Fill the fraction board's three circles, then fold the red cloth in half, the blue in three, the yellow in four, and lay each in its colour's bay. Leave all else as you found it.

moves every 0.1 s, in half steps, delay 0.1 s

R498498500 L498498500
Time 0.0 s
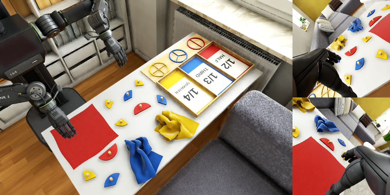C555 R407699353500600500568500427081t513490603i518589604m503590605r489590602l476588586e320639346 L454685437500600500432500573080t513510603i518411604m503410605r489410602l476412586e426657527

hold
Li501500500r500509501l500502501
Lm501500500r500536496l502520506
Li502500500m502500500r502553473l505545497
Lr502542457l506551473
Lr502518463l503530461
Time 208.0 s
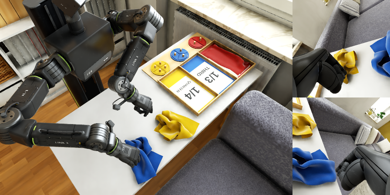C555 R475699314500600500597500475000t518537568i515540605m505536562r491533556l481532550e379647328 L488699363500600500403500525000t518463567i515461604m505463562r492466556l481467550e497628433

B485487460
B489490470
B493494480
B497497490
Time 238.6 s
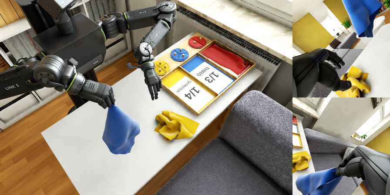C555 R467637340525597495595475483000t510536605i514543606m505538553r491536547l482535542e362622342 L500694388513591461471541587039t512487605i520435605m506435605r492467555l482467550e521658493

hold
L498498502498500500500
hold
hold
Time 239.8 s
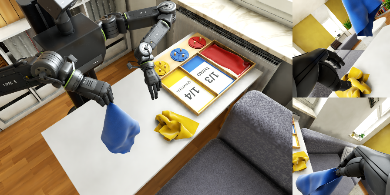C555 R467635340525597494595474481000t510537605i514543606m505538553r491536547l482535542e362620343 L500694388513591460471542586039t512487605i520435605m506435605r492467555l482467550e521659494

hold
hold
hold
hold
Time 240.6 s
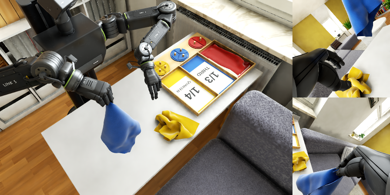C555 R467635340525597494595474481000t509537605i514543605m505538553r491536547l482535542e362620343 L500694388513591460471542586039t512487605i520435605m506435605r492467555l482467550e521659494

hold
hold
hold
hold
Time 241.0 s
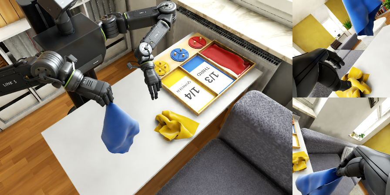C555 R467635340525597494595474481000t509537605i515542605m505538553r491536547l482535542e362620343 L500694388513591460471542586039t512487605i520435605m506435605r492467555l482467550e521659494

hold
hold
hold
hold
R499500504500504500500 L498498502502500500500
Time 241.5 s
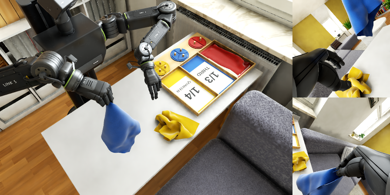C555 R467635340525597494595474481000t509537605i515542605m505538553r491536547l482535542e362620343 L500694388513591460471542586039t512487605i520435605m506435605r492467555l482467550e521659494

R503504509502510500500 L499498504
R507508516502520502500e509474518 L499496508506502501500
R513514521502530502500 L500494512508504501500
R516518525503538505500 L499494516511504504500
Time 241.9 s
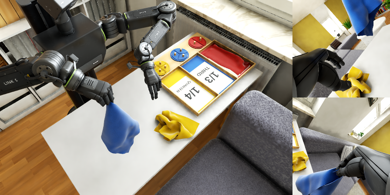C555 R467635340525597494594474478000t509537605i515542605m505538553r491536547l482535542e362619343 L500694388513591460471542586039t512487605i520435605m506435605r492467555l482467550e521659494

R517520527503544505500 L501492518511504504500
R517520529503546505500 L501492518513504504500
R519522530503548505500 L501492516513504504500
R519522530503548505500 L499492516513504504500
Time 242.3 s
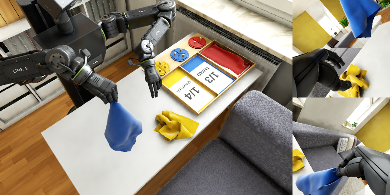C555 R470639344520597491588478457000t509537605i515542605m505538553r491536547l482535542e366613348 L500693391510593466473536589039t512487605i520435605m506435605r492467555l482467550e521657496

R519522530503548507500e554454548 L499492518512504502500
R517522527503548507500e556458551 L499492518512504502500
R517524527503546505500e560462551 L497492518512504502500
R515524527503546505500 L497492516511506504500
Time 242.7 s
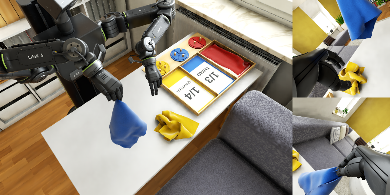C555 R473642348515598488575481436000t508537605i515542605m505538553r491536547l482535542e373606355 L500692394508596472474529592039t512487605i520435605m506435605r492467555l482467550e520655498

R514526527504546503500 L496494513511506504500
R512528526506548503500t506520492 L496494513510506502500
R512528526506548503500 L494494513510506502500
R512528526506548503500 L494494513510504502500
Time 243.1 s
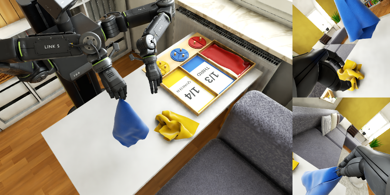C555 R475646352510599488557484419000t508537605i515542605m505538553r491536547l482535542e382602362 L500691396505597478476523594039t512487605i520435605m506435605r492467555l482467550e520654499

R512528526506546503500 L494496513510504502500
R512528526506546503500e563494546 L494496513510506502500
R510528524506546503500e562494554 L494496513508506501500
R505526519506542503500e551490556 L492494511508506501500e497488504
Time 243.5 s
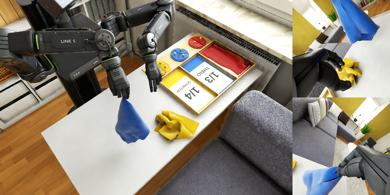C555 R477650356506599489539488409000t508537605i515542605m505538553r491536547l482535542e392600368 L499691398504598482478519596039t512487605i520435605m506435605r492467555l482467550e519653499

R496524509504536503500e537494543 L492496509508504501500
R485518495502526500500e517496521 L489496504506504501500
R475516481502518500500e497498504 L487498502506504501500
R466512474 L486498498
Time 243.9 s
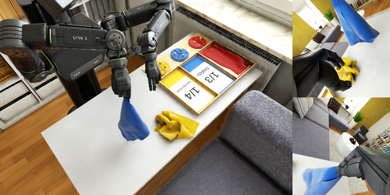C555 R478655358502600491517491402000t508538605i515542605m505538553r491536547l482535542e398599375 L499690400503599486481514597039t512487605i520435605m506435605r492467555l482467550e519652499

R463512469500508500500 L486498498504504501500
R463510469500506500500 L487498496
R461510467500506500500 L487498496504504501500
R461510467500506500500 L487498496
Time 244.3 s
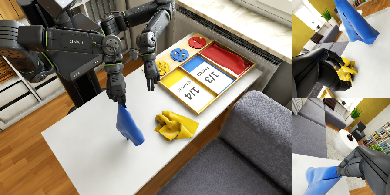C555 R473657354502600491511491401000t508538605i515542605m505538553r491536547l482535542e395599374 L497690400502599488483512598039t512487605i520435605m506435605r492467555l482467550e519651498

R461510467 L485498495504504501500
R461510467500506500500 L484498497
R461510467 L484500497504504501500
R463512467500506500500 L487500496
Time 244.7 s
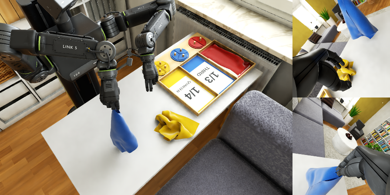C555 R467659349501600491509491401000t508538605i515542605m505538553r491536547l482535542e390599370 L495690399502599490484510598039t512487605i520435605m506435605r492467555l482467550e520650496

R463514467e476502486 L487500496
R465518467e478502486 L485498493
R465522469 L485498493
R466524472 L485498493
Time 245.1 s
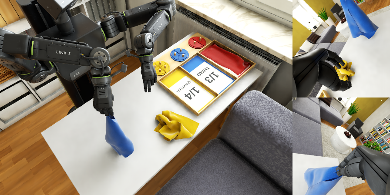C555 R463661344501600491506491401000t508538605i515542605m505538553r491536547l482535542e386599368 L493690399501600491485509599039t512487605i520435605m506435605r492467555l482467550e520649495

R466528472 L485498491
R466528472e479514472 L485498491
R466528472e477516469 L483498491
R466528472 L483500491
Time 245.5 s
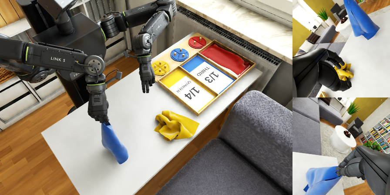C555 R458664340501600491506491401000t508538605i515542605m505538553r491536547l482535542e382600365 L492690397501600491485509599039t512487605i520435605m506435605r492467555l482467550e520649492

R466528472 L483500491
R468528472 L485500491
R468526472 L485498491
R468528474 L485498493
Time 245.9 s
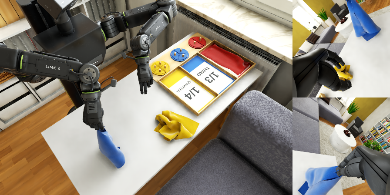C555 R453669335501600491506491401000t508538605i515542605m505538553r491536547l482535542e379602361 L489690396501600491486509599039t512487605i520435605m506435605r492467555l482467550e520648490

R468528472 L485498493
R468530474 L485498493
R470530474 L485500493
R470532474 L485500493
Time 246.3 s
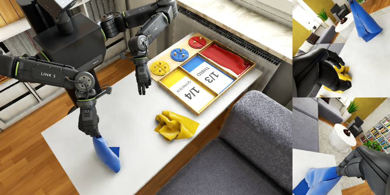C555 R449673331501600491506491401000t508538605i515542605m505538553r491536547l482535542e375604358 L487690395501600491485509599039t512487605i520435605m506435605r492467555l482467550e521647487

R470532474 L485500493
R470532474e482522474 L485498493
R470532476e478530466 L485498493
R472532477e476538461 L485498493
